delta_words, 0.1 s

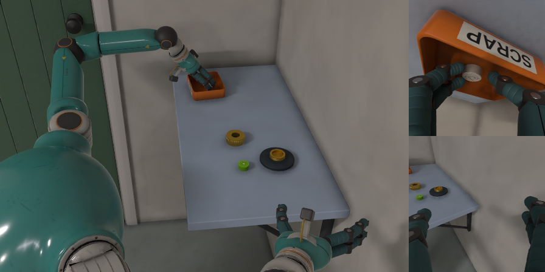R 211 619 578, 47 25 84, 88 -12 -46, 126, tips 0 -75 146, 12 74 147, -12 74 147. L 2 782 1365, 52 82 23, -55 12 82, 31, tips 0 24 145, 12 -24 146, -12 -24 147. Base. Camera 809, 0 59 80, 100 0 0

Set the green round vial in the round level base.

L up 10 open 4t500503501i500499500m500498500 B500500500
